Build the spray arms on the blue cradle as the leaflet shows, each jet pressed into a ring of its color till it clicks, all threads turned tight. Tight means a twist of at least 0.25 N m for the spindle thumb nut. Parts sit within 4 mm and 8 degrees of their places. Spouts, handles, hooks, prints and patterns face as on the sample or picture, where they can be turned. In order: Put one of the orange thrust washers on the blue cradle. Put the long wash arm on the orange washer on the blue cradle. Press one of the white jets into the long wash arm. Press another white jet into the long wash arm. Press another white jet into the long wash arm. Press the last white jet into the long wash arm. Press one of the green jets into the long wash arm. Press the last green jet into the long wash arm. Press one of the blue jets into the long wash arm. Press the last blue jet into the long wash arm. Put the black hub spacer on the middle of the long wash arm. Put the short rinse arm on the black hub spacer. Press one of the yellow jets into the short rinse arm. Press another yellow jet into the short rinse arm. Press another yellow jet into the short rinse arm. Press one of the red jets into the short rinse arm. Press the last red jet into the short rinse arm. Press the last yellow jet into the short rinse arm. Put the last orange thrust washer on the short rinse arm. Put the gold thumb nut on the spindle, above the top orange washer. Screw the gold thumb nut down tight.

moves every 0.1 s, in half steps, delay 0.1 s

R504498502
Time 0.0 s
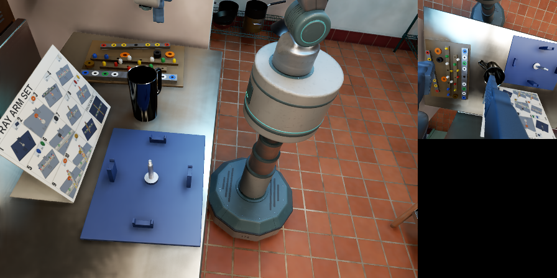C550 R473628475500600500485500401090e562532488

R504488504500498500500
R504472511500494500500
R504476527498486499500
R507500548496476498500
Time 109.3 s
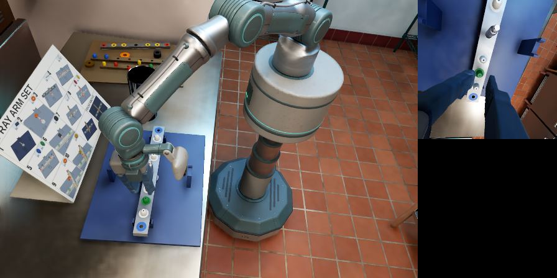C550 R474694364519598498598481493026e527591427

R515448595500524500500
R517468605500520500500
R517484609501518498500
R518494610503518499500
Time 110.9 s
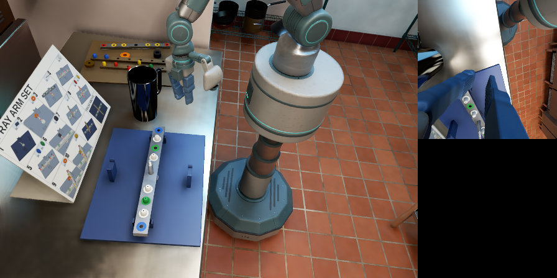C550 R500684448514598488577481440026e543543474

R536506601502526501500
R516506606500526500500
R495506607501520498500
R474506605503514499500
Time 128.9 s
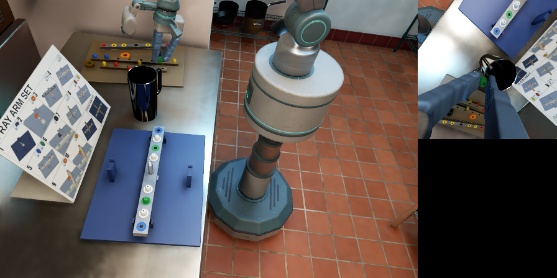C550 R469661467481598492408480467015e553536486

R487496393497508501500
R496504393499510502500
R502510394499512502500
R510518395497514501500
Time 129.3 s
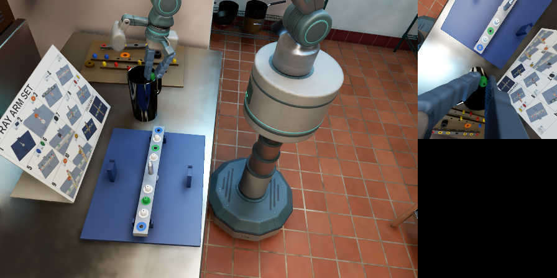C550 R467661444480598493406479474015e550538476

R513526399496516503500
R515544409496518503500
R515562418497518501500
R512582437497518501500
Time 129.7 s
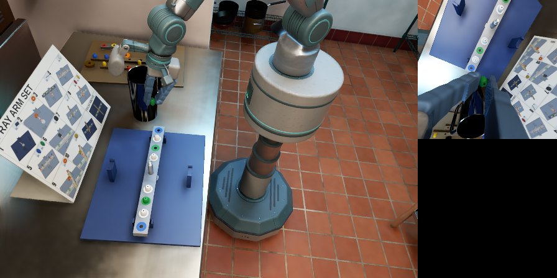C550 R469667425479598494404478484015e546543464

R508592453499518502500
R507596472499516502500
R506594483499514502500
R505580494497512501500
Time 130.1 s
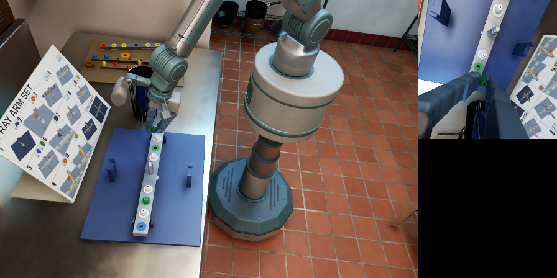C550 R470689413478597497403478498015e538554452

R503564499
R504544502499502502500
R504528502
R504512502
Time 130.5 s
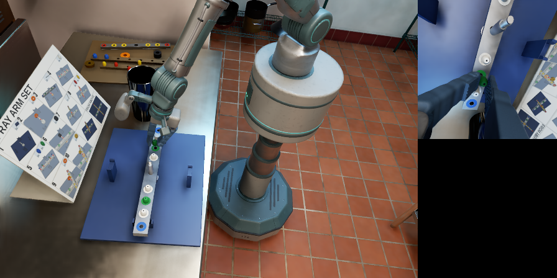C550 R470702412477597497403477503015e532562447

hold
hold
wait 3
R503496504
hold
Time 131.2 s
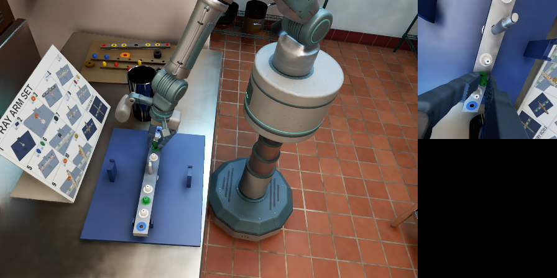C550 R470704412477597497403477502015e531564446

hold
hold
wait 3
R503500504501500507500
R503502504501500512500
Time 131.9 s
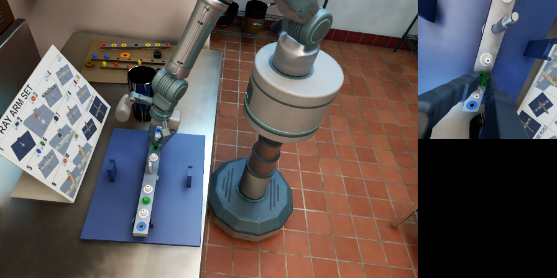C550 R470703413477597497403477502015e531563447

R504504500500500509500
R503506499498500504500
R502508501
R501508503
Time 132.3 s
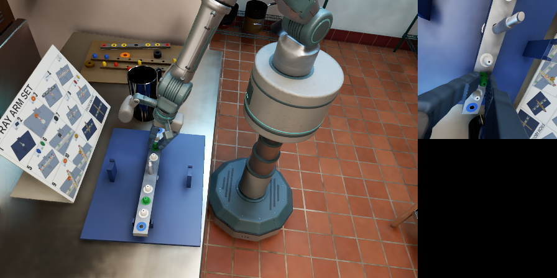C550 R471705412471596498404472502015e532564445

hold
hold
hold
R504504502
R504510502
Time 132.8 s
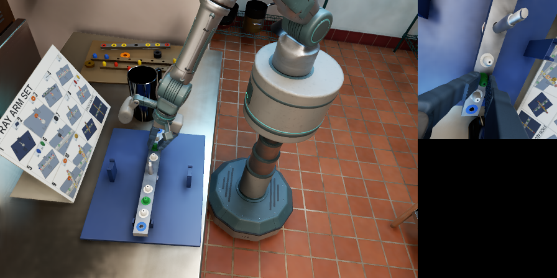C550 R470706413471596497404472502015e531565445

R502514501
R499516502
R499520502
R499526502
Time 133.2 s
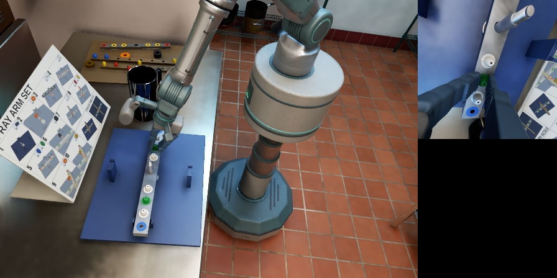C550 R470708413471596497404471502015e531566444

R499528502
R499526502
R501514503
R501502503
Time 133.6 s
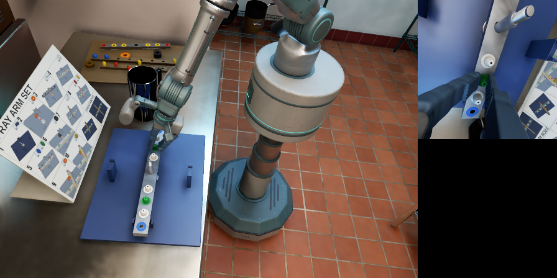C550 R470708413471596497404471503015e530566444

R503496504
R503494504
R504492502
hold
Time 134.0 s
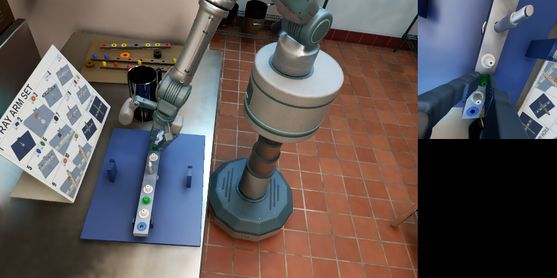C550 R470708413472596497404472503015e531566445

hold
hold
hold
R504498502
R504500502500500500510
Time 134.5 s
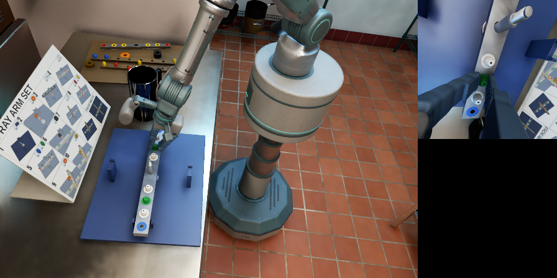C550 R470707413472596497404472502015e531565445

hold
hold
hold
R503498504
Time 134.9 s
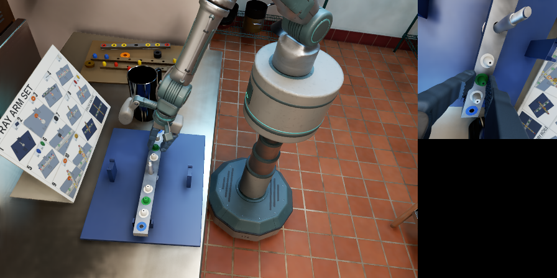C550 R470707413472596497404472502025e531565445

R503482504
R503458504
R503426504
R500406504
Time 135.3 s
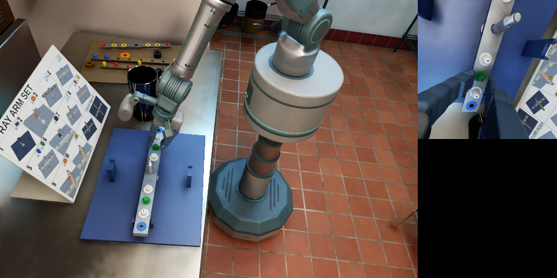C550 R470702413472596497404472502026e533563446

R496394509
R490390515501502498500
R480390521502502496500
R472394529
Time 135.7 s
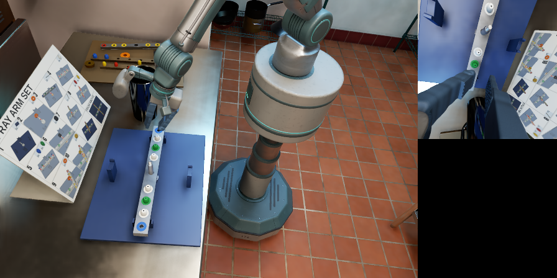C550 R469680415472596498404472503026e541551454

R461406543
R450420555501500498500
R437442567502502496500
R429464574
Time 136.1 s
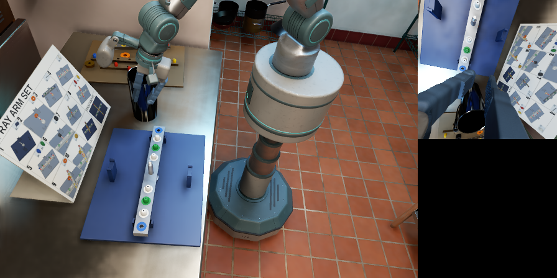C550 R459661424474597498403474503026e545545463

R425486578501500498500
R426498581
R428506585
R433510589502502501500
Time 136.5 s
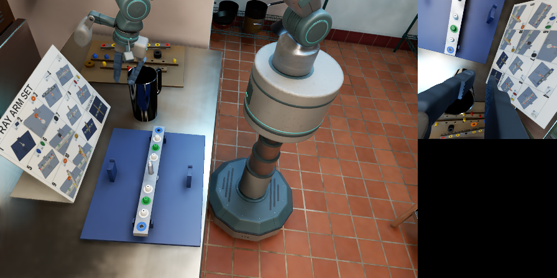C550 R445659438476597498403476503026e537548469

R438516592
R442520592501504498500
R448526595501506498500
R454532596501506498500
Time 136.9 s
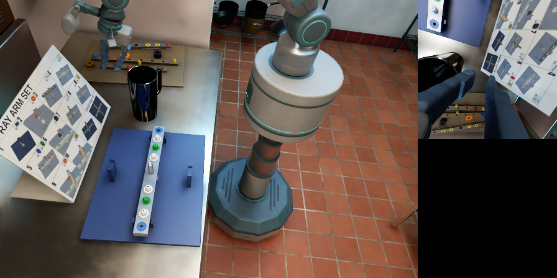C550 R429663460477597499403478505025e527554476

R464536598501506498500
R468538600
R469536601500506500500
R471536602501506498500
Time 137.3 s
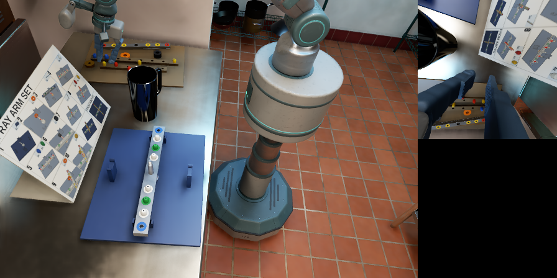C550 R421670478479598500403479508026e519561485

R473534603
R472532605502502501500
R474530605500502500500
R475528604501504498500
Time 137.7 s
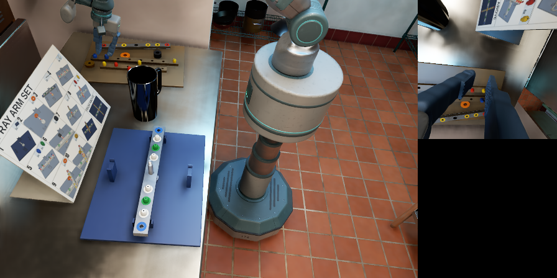C550 R414679502480598501403480511025e512570495

R476528605
R476530605501502498500
R477534603501502498500
R479542599501504498500
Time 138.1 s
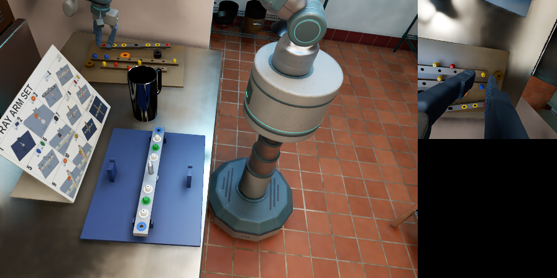C550 R408686524483599501402483512026e506581506

R481554587
R485564571501502498500
R491566545
R497560523502502501500
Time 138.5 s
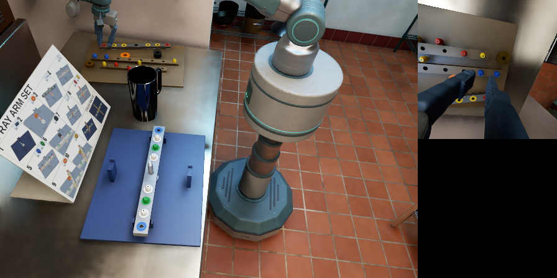C550 R404698541485599501402485514025e501598516

R502544505
R503528499
R504512497
R501502498
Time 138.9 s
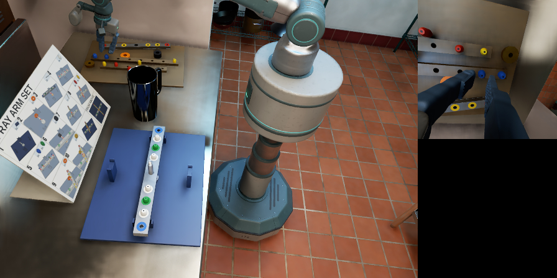C550 R404708543484599502402484515026e499607518

R503498499500500500500
hold
hold
R504496497
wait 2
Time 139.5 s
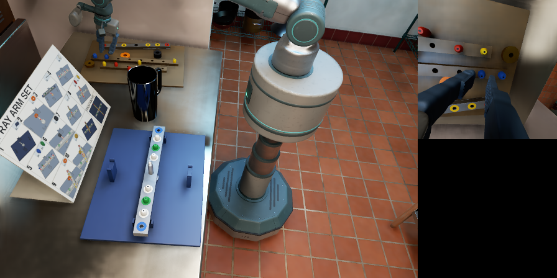C550 R404708543485599502402484515026e499607518

hold
hold
hold
R504498496
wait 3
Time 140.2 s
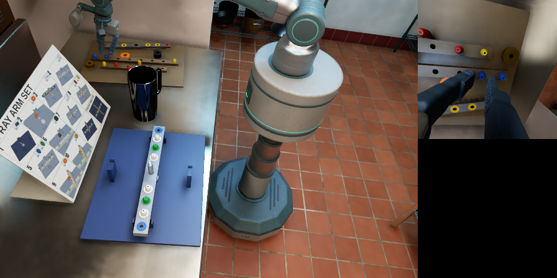C550 R404708543485599502402484515026e499607518

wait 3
R501514498
R499530497
R502536496
R504524497
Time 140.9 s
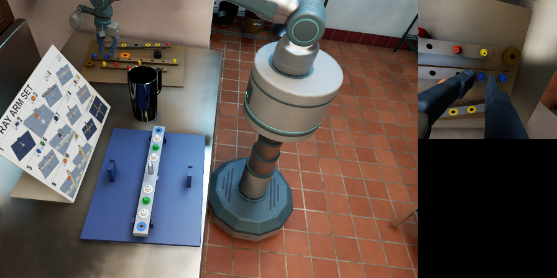C550 R403711543485599502402485515026e498610518

R508510497
hold
hold
R503498499500500500487
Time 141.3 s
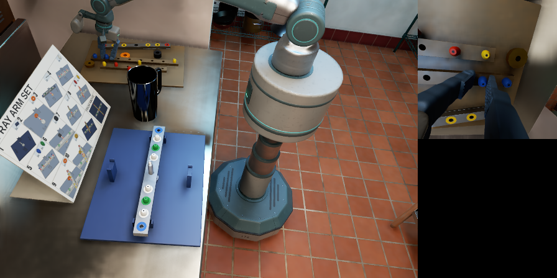C550 R404715543485599502402484515026e498612518

hold
hold
hold
hold
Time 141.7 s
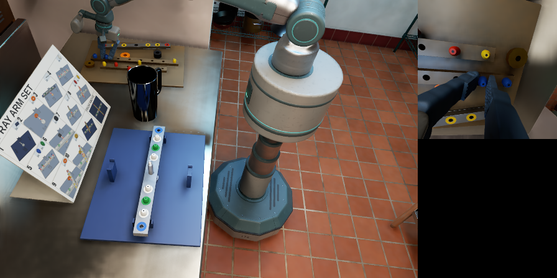C550 R404715543485599502402485515016e498612518

hold
R504496497502500501495
hold
hold
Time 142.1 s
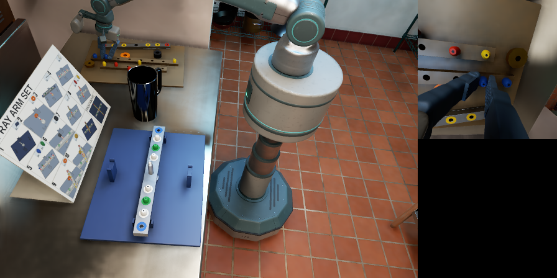C550 R404715543485599502402484515016e498612518

hold
R503478499
R504454497
R506424487
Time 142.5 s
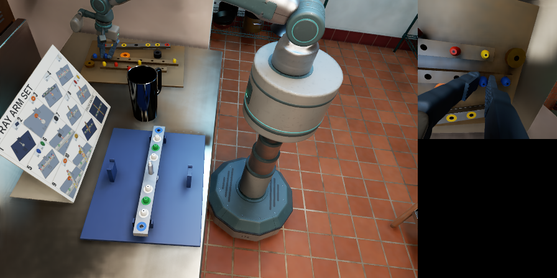C550 R403712543484599503402484515016e498611518

R507408472500502500500
R508406448500504500500
R512420428500504500500
R515438409500504500500
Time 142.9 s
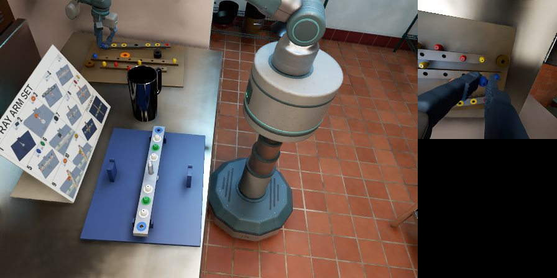C550 R404697537484599503403483516016e501596514

R517450399498504499500
R516464392498504499500
R517474390
R518482388500504500500
